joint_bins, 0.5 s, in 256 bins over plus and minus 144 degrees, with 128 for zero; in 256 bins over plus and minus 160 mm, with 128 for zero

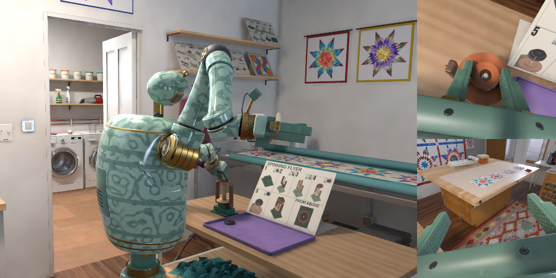R joints 167 4 84 136 -34 -95 60, 237 -613 1327, 82 -56 -12, -52 -82 25, 110. L joints 82 64 -90 122 62 -96 -61, 519 337 1008, 64 29 -71, 40 -92 -1, 39. Torso joints 361. Base. Camera -362 -1344 1411, 42 90 -11, 91 -42 2

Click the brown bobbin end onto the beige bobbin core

128 128 128 128 128 128 128 255 126 128 127 129 120 129 131 67 128 128 128 128
